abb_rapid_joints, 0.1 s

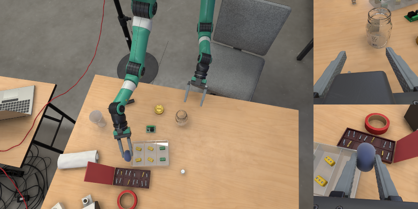R joints 53 39 62 -153 55 -34, 446 -644 105, 72 -33 -61, -42 -91 0, 32. L joints -39 16 87 16 -45 -19, 400 -190 72, 53 -69 -50, -79 -61 0, 80. Torso joints 201. Base. Camera 749 -548 1182, -38 15 -91, 55 83 -9
T_ROB_R: MoveAbsJ [53.2,39.3,61.6,-153.1,55.4,-34.2], vmax, fine, tool0;
T_ROB_R: g_MoveTo 32.0;
T_ROB_L: MoveAbsJ [-39.4,15.9,86.8,16.3,-44.7,-18.6], vmax, fine, tool0;
T_ROB_L: g_MoveTo 80.0;
Set_torso [200.8];
Set_base [0.0,0.0,0.0];

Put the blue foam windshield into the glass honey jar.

T_ROB_R: MoveAbsJ [53.2,39.4,61.4,-153.0,55.4,-34.2], vmax, fine, tool0;
T_ROB_R: g_MoveTo 31.1;
T_ROB_L: MoveAbsJ [-39.4,16.0,86.7,16.3,-44.6,-18.6], vmax, fine, tool0;
Set_base [5.3,5.7,0.0];
